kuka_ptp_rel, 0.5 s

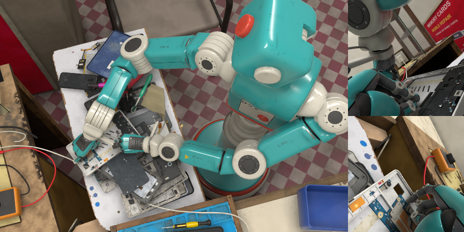R joints 25 63 -14 95 46 -63 32, 391 -345 42, 1 0 -100, 95 -30 1, 32, tips 10 2 72, 10 59 73, 4 28 49, -6 27 43, -14 26 39. L joints 61 -23 -87 53 9 -11 62, 308 -295 53, 3 -66 -75, -52 63 -58, 0, tips 8 -30 80, 14 -31 82, 2 -34 84, -9 -36 81, -18 -30 72. Torso joints 233. Camera 494 -10 1019, -31 -18 -93, -51 86 0

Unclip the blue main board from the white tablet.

R: PTP_REL {A1 -0.12, A2 0.16, A3 0.12, A4 0.06, A5 0.15, A6 0.02, A7 -0.02}
R: GRIP(20.8)
R: SET_thumb({thumb_x 0.7, thumb_y 4.8, thumb_z -0.1})
R: SET_index({index_x 0.5, index_y -7.2, index_z -1.1})
L: PTP_REL {A1 -0.01, A2 0.02, A3 0.01, A4 0.05, A5 -0.01, A6 -0.03, A7 -0.01}
L: GRIP(0.1)
